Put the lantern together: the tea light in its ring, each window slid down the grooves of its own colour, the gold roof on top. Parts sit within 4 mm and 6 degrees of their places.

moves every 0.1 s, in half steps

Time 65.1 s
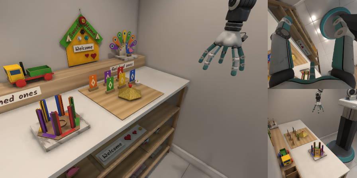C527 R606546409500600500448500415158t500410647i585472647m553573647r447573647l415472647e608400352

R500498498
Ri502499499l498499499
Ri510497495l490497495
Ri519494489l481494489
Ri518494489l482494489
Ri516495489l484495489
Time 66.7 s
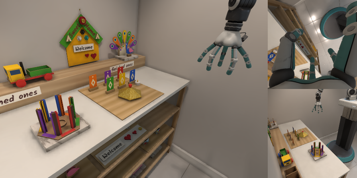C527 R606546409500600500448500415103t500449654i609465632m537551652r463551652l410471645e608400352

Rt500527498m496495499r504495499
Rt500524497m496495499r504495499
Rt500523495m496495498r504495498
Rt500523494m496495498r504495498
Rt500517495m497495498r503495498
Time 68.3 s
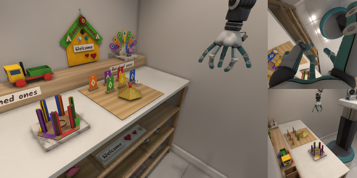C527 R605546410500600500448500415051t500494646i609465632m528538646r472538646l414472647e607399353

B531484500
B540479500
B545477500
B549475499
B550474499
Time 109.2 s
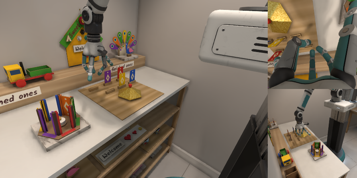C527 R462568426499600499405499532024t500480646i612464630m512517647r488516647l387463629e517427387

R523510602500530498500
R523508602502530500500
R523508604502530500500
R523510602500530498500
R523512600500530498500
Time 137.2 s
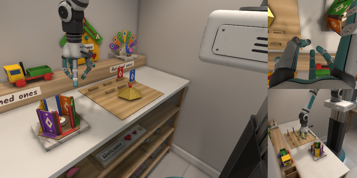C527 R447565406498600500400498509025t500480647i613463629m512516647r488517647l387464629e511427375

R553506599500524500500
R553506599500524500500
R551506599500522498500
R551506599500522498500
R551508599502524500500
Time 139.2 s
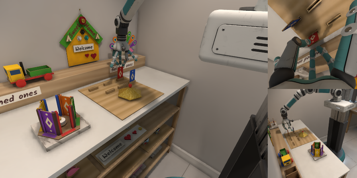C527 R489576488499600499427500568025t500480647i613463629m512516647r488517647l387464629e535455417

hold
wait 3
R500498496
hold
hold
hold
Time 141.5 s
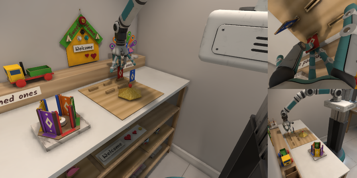C527 R488581488500600500427500568001t500493646i606466635m506508647r494507647l394466635e533461417

R498456490i494502505l506502505
R494442478t500510494i494502504l506502504
R485442446i494502504l506502504
R477450414i494502504m492491494l506502504
R471460398500500500500i493502504l506502504
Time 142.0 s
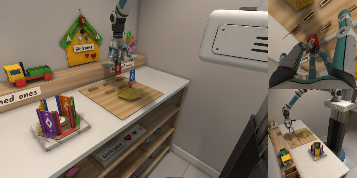C527 R484569474500600501427499568001t500494646i597468641m506508647r494507647l403469641e532443412

R469468396
R469472394500500502500
R471474396i497501501l501500500
R471472396
R469474396i497501501
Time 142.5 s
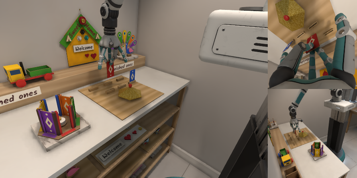C527 R475562446499600502427498568001t500494646i591470644m506508647r494507648l407470643e527426398

R469474396m492491493l502501501
R471474396500500500500
R471472396
R471472396500500502500
R469474398
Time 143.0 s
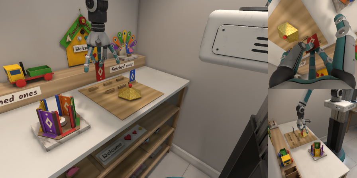C527 R466555418498600502427497568001t500494646i590471645m506508647r494507648l408471644e523415383

R471474398r509490493l502500500
R471474398
R471472396
R471472398500500502500
R471474398
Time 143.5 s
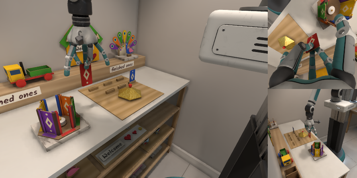C527 R457548391498600503427496568001t500494646i590471645m506508647r494507648l410471644e522409367

R471474398
R471474398
R471480398
R471488400500500502500
R477504414
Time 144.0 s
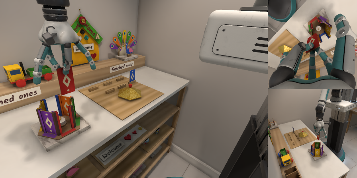C527 R449544363497600503427496568001t500494646i590471645m506508647r494507648l410471644e520406353

R483520434
R490528464
R496528484
R502520496
R504510500
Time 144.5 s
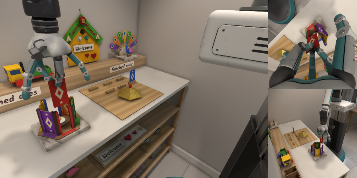C527 R446550356497600503427496568001t500494646i590471645m506508647r494507648l410471644e515411349

hold
R504500500
hold
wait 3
R504498504
hold
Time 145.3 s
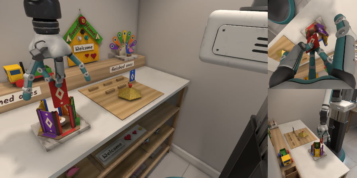C527 R447551356497600503427496568001t500494646i590471645m506508647r494507648l410471644e515411349

hold
hold
R504504500498498500500
R504510500
R504510502498498500500
R502506500
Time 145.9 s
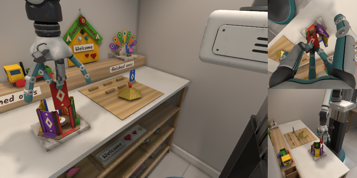C527 R447553356497600502426497567001t500494646i590471645m506508647r494507648l410471644e514412349

R502506500
R502506500
R502510502
R504512502
R504508500
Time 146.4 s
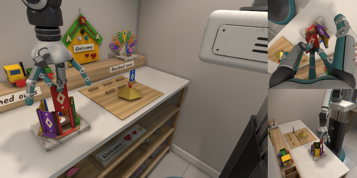C527 R447556356497600502426497567001t500494646i590471645m506508647r494507648l410471644e513414349

hold
hold
hold
R502514502
R502534502
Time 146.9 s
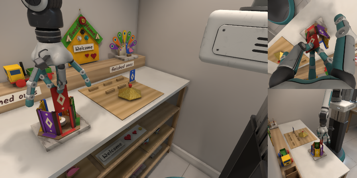C527 R447557356497600502426497567001t500494646i590471645m506508647r494507648l410471644e512415349

R502554500
R504564500
R504570500
R504566502
R504548502
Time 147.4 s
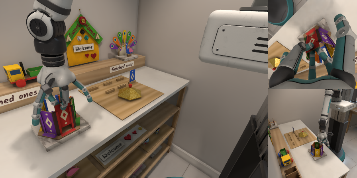C527 R447574356498600502426497567001t500494646i590471645m506508647r494507648l410471644e504426350

R502526500t499510494m491491492r509490492l501500501
R502510500
R504502502502500500500
hold
hold
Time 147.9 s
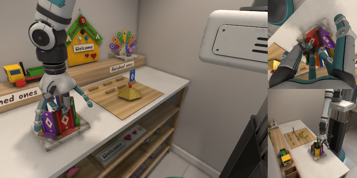C527 R447578356497600502426496567001t500494646i590471645m506508647r494507648l411471645e503429350

R502500502t499507496m493494495r507493495
Rt500502499m498498499r502498499
R502500500t500499500m500501500r500501500
hold
Rm500501499r500501499
Rt500499499m500501499r500501499
Rt500497499m502502499r498502499
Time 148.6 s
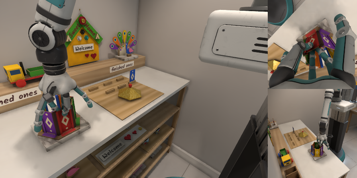C527 R447579356498600502426497567005t500491647i590471645m508509647r493509648l411471645e503429350

Rt500492500i508498496m503505500r497505500l492498496
Rt500490500i513496493m505507500r495507499l485495492
Rt500491500i513496492l481494488
Rt500495500i513496491m502503500l485495489
R504496502i511496491l491497492
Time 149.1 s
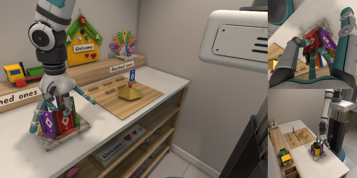C527 R447579356498600503426497567023t500480646i603467637m512516647r488516646l393465635e503429350

R504482502l496499497
R504466502i506498495l496499496
R508444510
R514432524l497499497
R529440554
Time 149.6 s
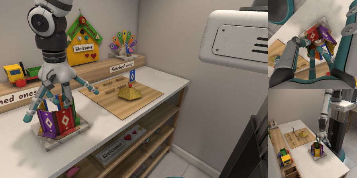C527 R448568358497600503426496567024t500480646i613463629m512516647r488516647l388464630e508421351

R545460582
R553482599498502498500
R555496603
R555504603
R555506603
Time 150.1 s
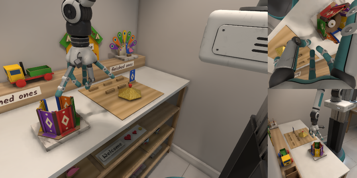C527 R461564383498600501426498568024t500480646i613463629m512516647r488516647l387463629e515415365

R555508601500500500500
R555508601
R555508603
R555508603500500498500
R553506603
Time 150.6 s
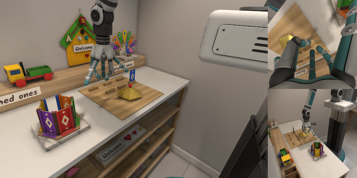C527 R475566410498600500426498568024t500480646i613463629m512516647r488516647l387463629e521417382

R555506603
R555508603
R555508603
R555508601
R555508601500500498500
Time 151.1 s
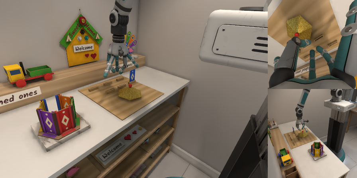C527 R489569438499600500426499568024t500480646i613463629m512516647r488516647l387463629e530421397

R553506601
R553508601
R553508601
R553510599500502500500
R547510584
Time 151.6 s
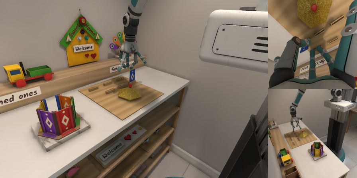C527 R503571465499600499427500568024t500480646i613463629m512516647r488516647l387463629e539430410

R537510568
R526512546
R516514528
R508512512
R502508502
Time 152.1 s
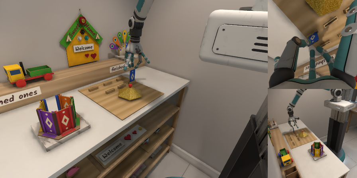C527 R510575477499600499427500568024t500480646i613463629m512516647r488516647l387463629e543437416

hold
hold
hold
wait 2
R500498496
hold
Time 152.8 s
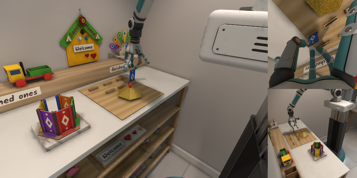C527 R509576477499600500427500568024t500480646i613463629m512516647r488516647l387463629e542438416

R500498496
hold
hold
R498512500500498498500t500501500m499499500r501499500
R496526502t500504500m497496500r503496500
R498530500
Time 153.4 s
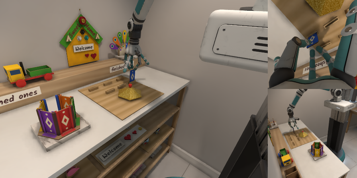C527 R509579477500600499426501567022t500481646i613463629m511515647r489516647l387463629e541441417

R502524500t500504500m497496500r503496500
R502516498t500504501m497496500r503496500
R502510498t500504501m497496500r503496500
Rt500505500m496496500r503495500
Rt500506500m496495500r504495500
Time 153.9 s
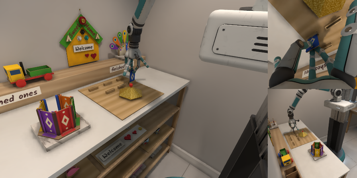C527 R509583477500600499426501568009t500487647i613463629m507510647r493510647l387463629e541444418

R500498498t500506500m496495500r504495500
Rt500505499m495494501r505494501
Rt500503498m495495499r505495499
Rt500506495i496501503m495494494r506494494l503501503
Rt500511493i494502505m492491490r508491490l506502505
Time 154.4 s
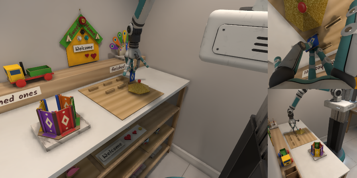C527 R508583477500600500426501568002t500491647i612464630m506506650r494506650l388463630e541444418

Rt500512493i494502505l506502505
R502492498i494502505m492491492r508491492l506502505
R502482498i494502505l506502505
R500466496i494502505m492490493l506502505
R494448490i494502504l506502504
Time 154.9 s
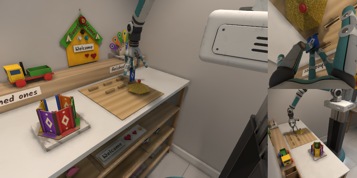C527 R508580477500600500426500568001t500493646i603467637m506507648r494507648l397466637e541441417

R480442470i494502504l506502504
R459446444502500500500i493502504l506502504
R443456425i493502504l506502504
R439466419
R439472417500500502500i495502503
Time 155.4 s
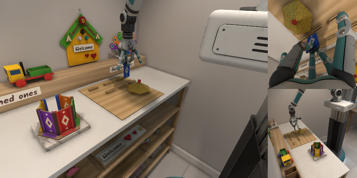C527 R497567463500600501426500568001t500493646i594469643m506507648r494507648l405469643e536428407

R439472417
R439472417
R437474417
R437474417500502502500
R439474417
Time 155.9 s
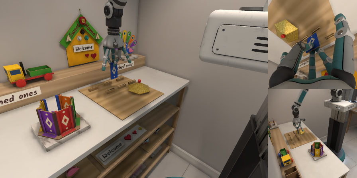C527 R480561441499600501427498568001t500493646i590471645m506507648r494507648l406469644e528420394

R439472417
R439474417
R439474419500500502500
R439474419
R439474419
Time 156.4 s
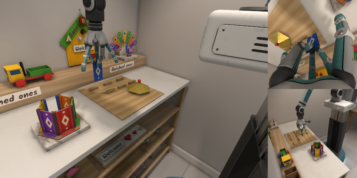C527 R463554419498600502427497568001t500493646i590471645m506507648r494507648l406469644e522416381

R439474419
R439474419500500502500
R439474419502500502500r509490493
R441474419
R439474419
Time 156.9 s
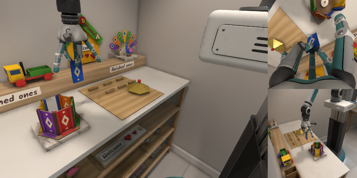C527 R445547397498600503427496568001t500493646i590471645m506507648r494507648l406469644e516415368

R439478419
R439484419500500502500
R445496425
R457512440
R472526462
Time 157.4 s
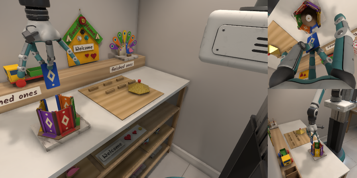C527 R430546377498600504427496569001t500493646i590471645m506507648r494507648l406469644e510420358

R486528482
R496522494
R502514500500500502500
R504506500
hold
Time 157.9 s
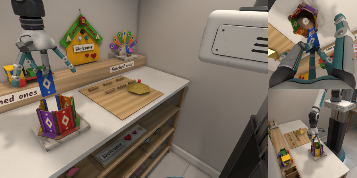C527 R427551374497600504427495569001t500493646i590471645m506507648r494507648l406469644e507424357

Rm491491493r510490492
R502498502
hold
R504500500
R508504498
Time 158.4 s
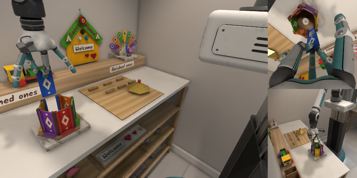C527 R427552374497600504427495569001t500493646i590471645m506507648r494507648l406469644e507424357

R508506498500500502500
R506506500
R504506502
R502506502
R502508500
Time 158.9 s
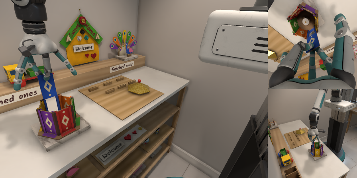C527 R428554374496600504427495569001t500493646i590471645m506507648r494507648l406470644e507424357

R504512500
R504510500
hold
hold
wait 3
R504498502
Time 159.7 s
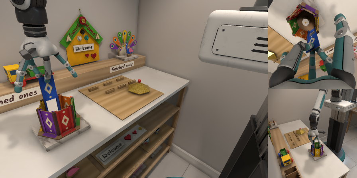C527 R428556374496600504427495569001t500493646i590471645m506507648r494507648l406469644e506426357

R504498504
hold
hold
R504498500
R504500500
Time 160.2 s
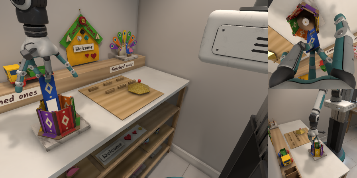C527 R428556374496600504427495569001t500493646i590471645m506507648r494507648l406469644e506426358

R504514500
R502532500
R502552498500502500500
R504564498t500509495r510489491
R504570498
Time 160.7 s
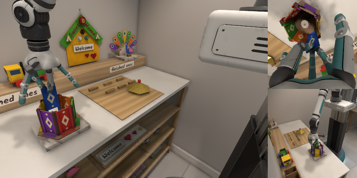C527 R428569374496600504428495569001t500493646i590471645m506507648r494507648l406470644e502432358

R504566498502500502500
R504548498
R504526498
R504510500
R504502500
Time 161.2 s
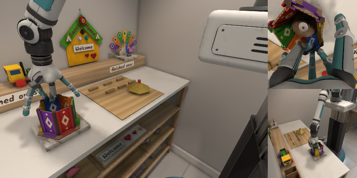C527 R428578373496600505428494569001t500493646i590471645m506507648r494507648l406469644e499440358

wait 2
R504500500t500504498m495496497r505495496
Rt500499500m500499500r500499500
Rm501500500r500501500
Rt500499500m500500499
Rt500499500m500500499r500500499
R502498500m500500499r499500499
Rt500495500i501500499m503503499r497503499l499500499
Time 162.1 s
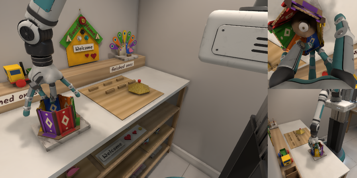C527 R428579373496600505428494569006t500491646i590471645m508509648r493510648l406469644e499440358

Rt500491500i512496493m504506499r496505499l490497493
Rt500489500i516495490m506509498r494508498l489496492
Ri516495489m504506499r496506499l487496491
Ri510497492m502503500r498503500l489496491
R502492502i508497493r499501500l491497493
